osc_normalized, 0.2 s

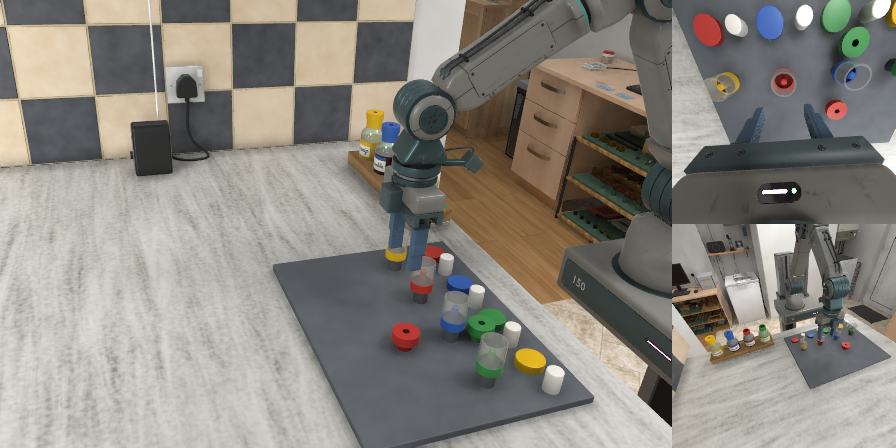R 552 -43 107, 0 -1 -100, 0 100 -1, 57. Camera 961 712 603, -32 -82 -47, -94 33 6

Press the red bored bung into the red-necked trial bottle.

[0.100, 0.271, -0.081, 0.000, 0.000, 0.000, -0.03]
